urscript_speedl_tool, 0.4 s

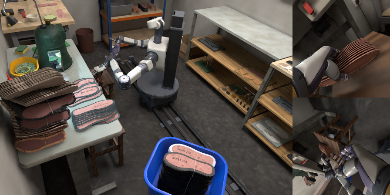R -286 1174 2080, -17 -31 -93, -17 94 -28, 47, tips 15 16 124, 21 78 125, 4 77 125, -12 78 122, -27 80 110. L -395 1239 1709, -28 95 -14, 85 31 43, 78, tips 15 -4 125, 21 -102 125, 3 -92 126, -13 -94 122, -28 -107 100. Base. Camera 1706, 4 65 76, 100 -6 0

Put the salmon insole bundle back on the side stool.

speedl(in_tool([0.000, 0.000, 0.000, 0.00, 0.00, 0.00]), a=5) # right
rq_move(130) # right
set_thumb([0.000, 0.000, 0.000]) # right
set_index([0.000, 0.000, 0.000]) # right
set_middle([0.000, 0.000, 0.000]) # right
set_ring([0.000, 0.000, 0.000]) # right
set_little([0.000, 0.000, 0.000]) # right
speedl(in_tool([0.000, 0.001, 0.000, 0.00, 0.00, 0.00]), a=5) # left
rq_move(0) # left
set_thumb([0.000, 0.037, -0.003]) # left
set_index([0.000, -0.030, -0.019]) # left
set_middle([0.000, -0.017, -0.001]) # left
set_ring([0.000, -0.015, 0.000]) # left
set_little([0.000, -0.013, -0.010]) # left
set_base([0.000, 0.000, 0.000])
